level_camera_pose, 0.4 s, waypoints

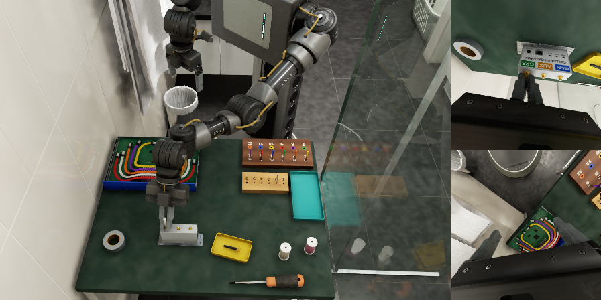R -133 842 988, 0 100 0, 75 0 -66, 110. L -172 987 540, -10 84 -54, 98 0 -18, 8. Camera 1077, 0 77 63, 100 0 0
R467710497500600500575500434110 L457747385490584446598500482008

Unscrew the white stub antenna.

L457747385507584446599500513000
